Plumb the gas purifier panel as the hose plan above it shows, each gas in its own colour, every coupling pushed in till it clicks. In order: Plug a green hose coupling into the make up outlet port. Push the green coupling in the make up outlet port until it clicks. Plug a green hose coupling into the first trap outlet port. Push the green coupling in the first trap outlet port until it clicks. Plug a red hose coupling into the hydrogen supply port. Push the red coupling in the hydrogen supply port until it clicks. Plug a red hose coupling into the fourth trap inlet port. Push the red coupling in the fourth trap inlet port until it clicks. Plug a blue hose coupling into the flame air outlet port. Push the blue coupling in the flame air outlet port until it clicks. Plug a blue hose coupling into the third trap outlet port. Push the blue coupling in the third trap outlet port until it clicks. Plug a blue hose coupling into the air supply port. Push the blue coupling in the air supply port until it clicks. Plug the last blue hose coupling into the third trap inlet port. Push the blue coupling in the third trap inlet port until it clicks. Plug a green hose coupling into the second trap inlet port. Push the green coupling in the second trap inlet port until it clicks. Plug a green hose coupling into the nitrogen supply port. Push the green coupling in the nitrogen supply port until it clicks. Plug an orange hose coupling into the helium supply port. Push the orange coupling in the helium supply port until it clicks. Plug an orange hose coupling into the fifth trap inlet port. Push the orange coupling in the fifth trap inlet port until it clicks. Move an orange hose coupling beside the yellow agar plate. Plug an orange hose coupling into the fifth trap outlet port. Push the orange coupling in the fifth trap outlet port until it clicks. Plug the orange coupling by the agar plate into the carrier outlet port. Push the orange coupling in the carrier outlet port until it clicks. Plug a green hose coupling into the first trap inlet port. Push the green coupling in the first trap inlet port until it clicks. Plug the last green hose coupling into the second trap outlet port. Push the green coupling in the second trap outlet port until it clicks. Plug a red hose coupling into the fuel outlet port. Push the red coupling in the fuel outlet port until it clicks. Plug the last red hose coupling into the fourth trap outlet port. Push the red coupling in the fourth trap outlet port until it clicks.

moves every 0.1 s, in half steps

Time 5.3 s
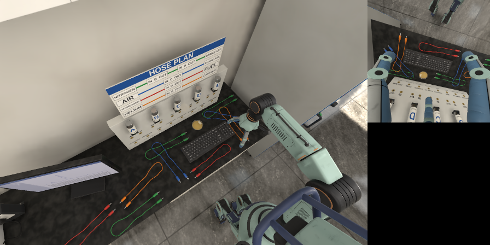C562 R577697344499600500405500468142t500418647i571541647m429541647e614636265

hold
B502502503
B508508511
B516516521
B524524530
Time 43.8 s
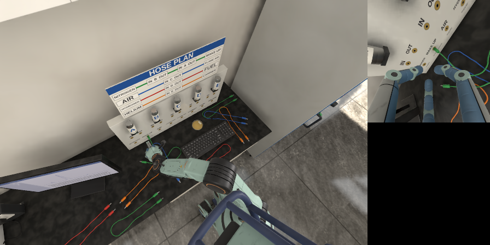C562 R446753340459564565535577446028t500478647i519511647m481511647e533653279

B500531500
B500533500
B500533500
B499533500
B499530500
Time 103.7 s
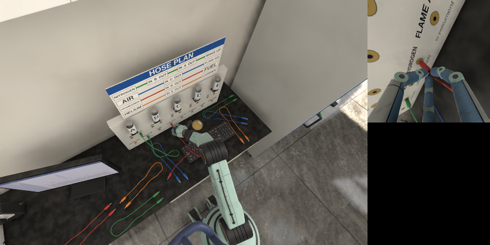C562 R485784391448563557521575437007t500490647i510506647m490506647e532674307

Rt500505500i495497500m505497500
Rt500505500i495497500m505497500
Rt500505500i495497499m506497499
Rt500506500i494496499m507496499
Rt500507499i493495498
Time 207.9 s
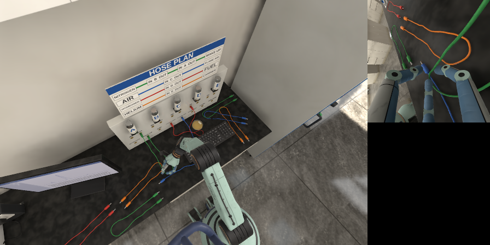C562 R469789310449567447546574549028t500478647i519511646m481511647e523673302

R496518480494494504500
R498512488496496502500
R500506496
R500502498498500500500
R500502500
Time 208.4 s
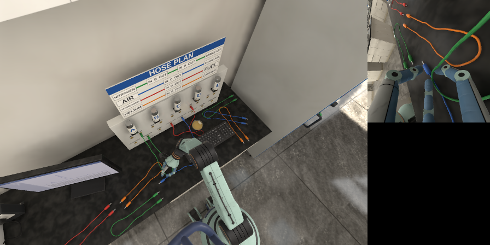C562 R469791308449565443543576548028t500478647i519511646m481511647e522676304

hold
hold
hold
R496508480500508500500
R494514462500518500500
R492518456500522500500
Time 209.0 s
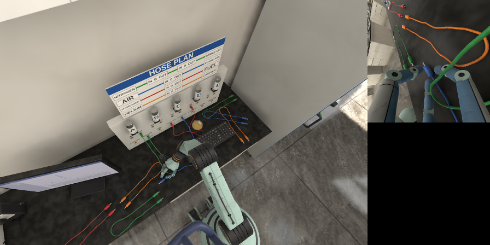C562 R468793304445565447546576545028t500478647i519511646m481511647e521675303

R494518460502520500500
R498520476502512500500
R500520492500504500500
R500518500
R500516500t500502500m501500500
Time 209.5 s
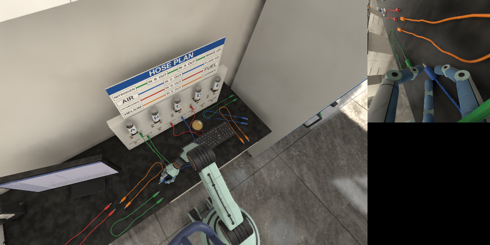C562 R467798298440565452550576541028t500478647i519511646m481510646e519676303

R500512500t500505498i496498498m505498498
R498510498t500508497i492497497m509497497
R498510498t500510496i487496496m512496495
Rt500508497i489497496m511497496
R500506500t500506498i491498497
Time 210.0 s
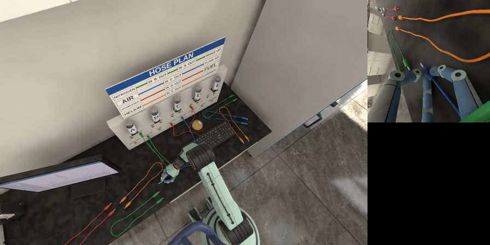C562 R467800298441565452551576541011t500487644i513504643m487504643e519678303

R500506500i491499496m510498496
R500508500m510499496
R498510500
Ri491501497m509500497
R498506500m509501497
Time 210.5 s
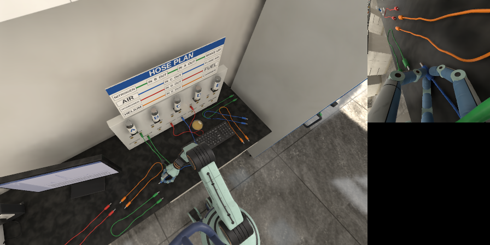C562 R467801298440564452550576541010t500487644i513502643m487502643e519678304

R498500498
R498492498
R498480500
R500466500t500502499i490498496m510498495
R502460500m511497495
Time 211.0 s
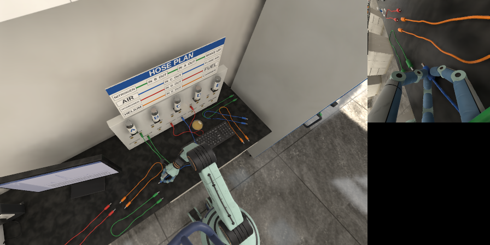C562 R467796298441565453551576541009t500490643i513504644m487504644e520675301

R500462500t500504499i489497496
R498474500
R500490500
R500498500t500504499i488496495m512496495
hold
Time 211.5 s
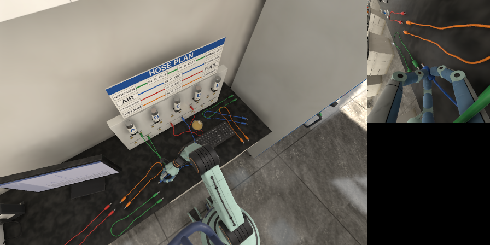C562 R467791298441565453551576541008t500491643i513504645m487504644e522670299

Rt500504498
Rt500504498i487496494m513495494
R502496502500502500500t500506497i486495493m515495493
R504478506500508500500i485495492m516494492
R506460510498516498500t500506497i485494492
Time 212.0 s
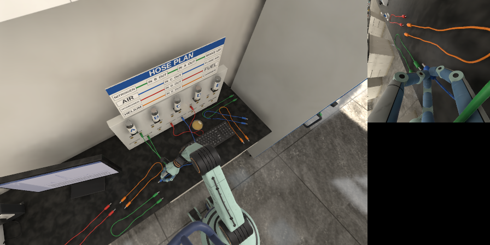C562 R467787299439565455552576538003t500495642i511502645m489503645e523668298

R512452520496526498500t500504498i485496492m515495492
R518452532496532500500
R518464534496528500500
R510484518i485496492
hold
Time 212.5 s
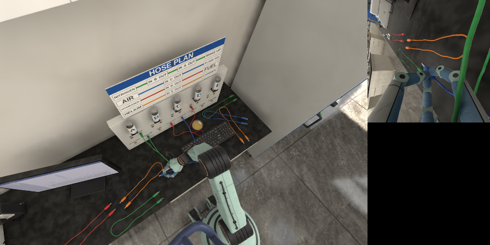C562 R471778306431564466559577525002t500495642i511502644m489502645e530660293

hold
R500500500
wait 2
R506490516498512500500
R514478532498524500500
R526472546498530500500
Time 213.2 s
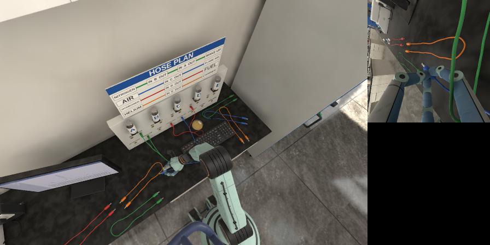C562 R472776309428564472561577518002t500495642i511502644m489502645e532658292

R532470558496534500500
R534470570494536500500
R536470574496536500500
R538474578496536500500
R540474582496536502500
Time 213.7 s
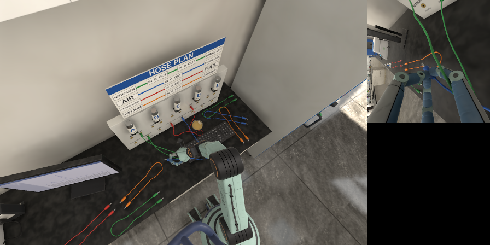C562 R482768329422563494563577494002t500495642i511502644m489502645e540653291

R540478584496536502500
R540480584496536500500
R540480586496536500500
R538482588498538502500
R536486586498536502500
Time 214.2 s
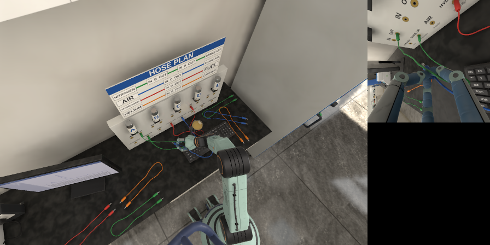C562 R492763351423562515557578473002t500495642i511502644m489502645e546653292

R534488586498536502500
R532488586498538502500
R528490582498538504500
R524492580498536504500
R520496578498536502500
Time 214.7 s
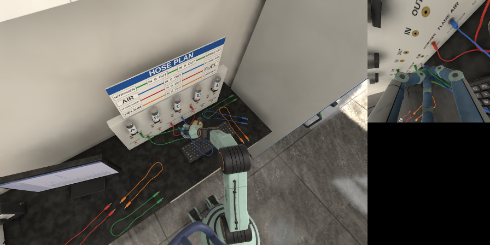C562 R501759374430560539541578453002t500495642i511501644m489502645e548656295

R516498574498538502500
R512500572500538502500
R508504568500534502500m515495492
R504506564500528502500
R504506550500518502500t500503499i485498493
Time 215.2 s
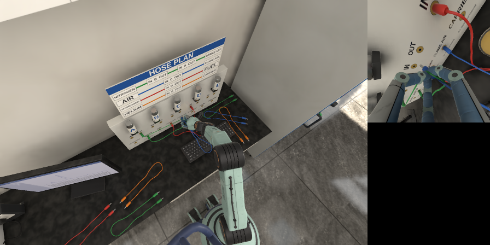C562 R502760395445560558522578441001t500497641i511500644m489503645e545660300

R506506534500512502500
R508504522i485498493m515493492
R510502514m516492491
Rt500502499i484498492
hold
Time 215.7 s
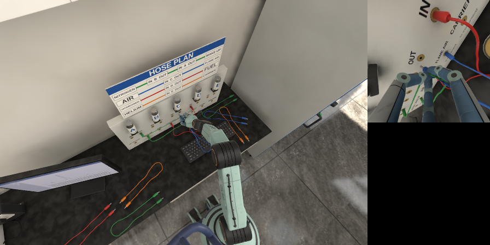C562 R500761400447559560518578440000t500499641i511499644m490505646e544663302

hold
hold
hold
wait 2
R508500498
R500502488
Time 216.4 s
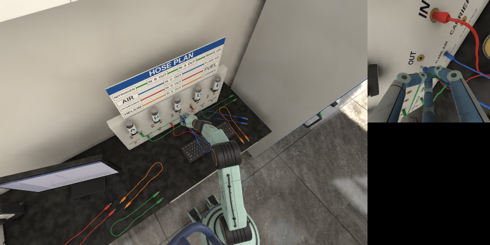C562 R500761400447559561518578440000t500499641i511499645m490505646e543663301

R490502476
R482504466
R474506458
R472508452
R472508450
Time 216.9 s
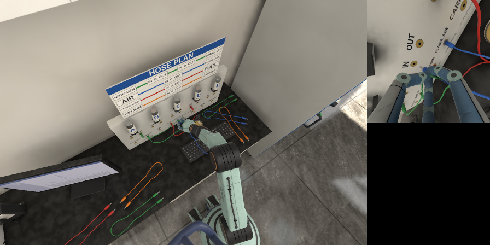C562 R495762390447559561517578440000t500499641i511498644m490505646e541659297

R474510448
R474510446
R476510444
R478512442
R478512440
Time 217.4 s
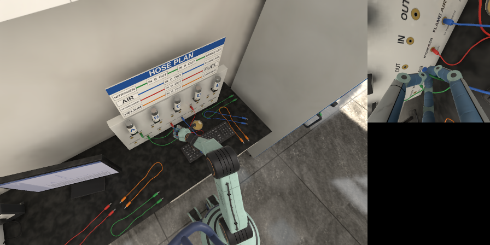C562 R488765375447559561518578440000t500499641i511498644m491505646e537656292

R480514438
R482514436
R486510448
R490508464
R494506480
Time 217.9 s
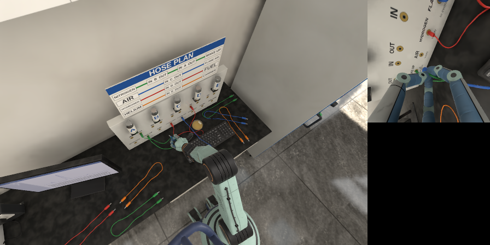C562 R484768361447559561518578440000t500499641i511498644m491505646e533653287

R498502492
R500500498
hold
hold
R486510488502492496500
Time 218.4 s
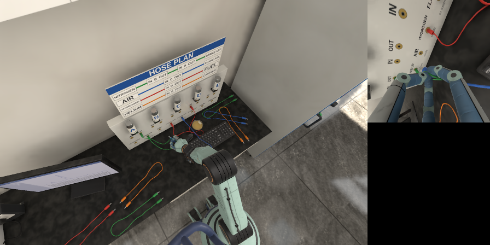C562 R484768360447559561518578440000t500499641i511498644m491505646e533653287

R474520474504486494500
R464528464504480492500
R460534462506474490500
R462540464506470488500
R468542468506472488500
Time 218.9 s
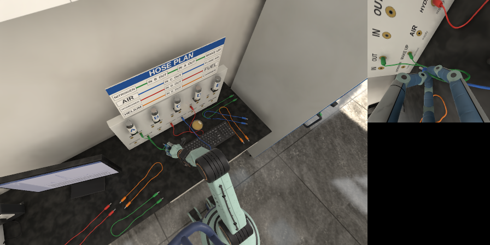C562 R474777350441561552536578449000t500499641i511498644m491505646e528658290

R472544472506472490500
R478546478506472490500
R484546484506474490500
R488546488504480492500
R494540492502488496500
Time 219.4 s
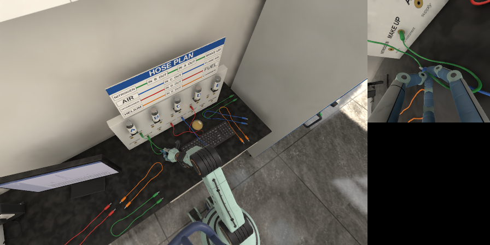C562 R468790344436565541555576465000t500499641i511498644m491505646e523666296

R498532498
R500518500
hold
hold
R500500500
R500504500
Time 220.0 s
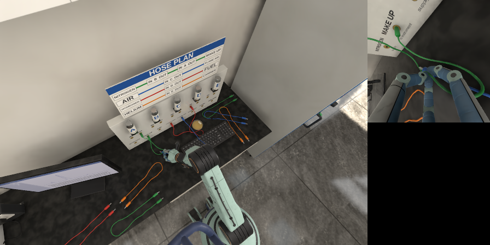C562 R468794344435565540555576465000t500499641i511498644m491505646e521670298

R500510500
R500510500
R500510500
R500510500
R500510500
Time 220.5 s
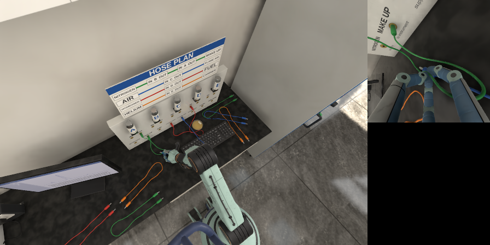C562 R468797344435565540555576465000t500499641i511498644m491505646e520672300

R500508500
R500508500
R500508500
R500506500
R500504500
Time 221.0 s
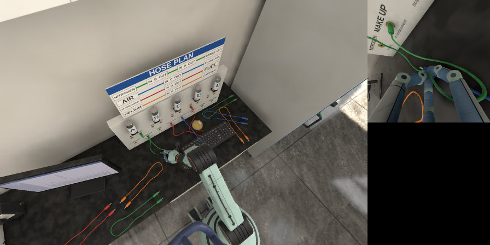C562 R468798344435565540555576466000t500498641i511498644m491505645e520674301

R500500500
hold
hold
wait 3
Rt500501500i486499493m513492492
R500500500500500498500t500493502i494503497m505497496
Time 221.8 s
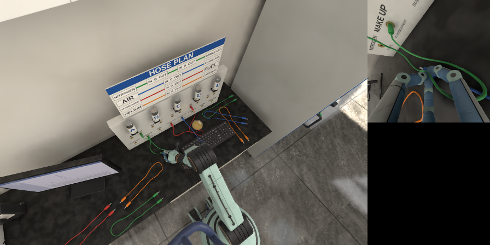C562 R468798344435565540555576465000t500498641i511497644m491505645e520674301

Rt500484505i504509501m495503500
Rt500480505i509512502m490506501
R500498500i508512503
R502494498i509510503
R512488492i504507502
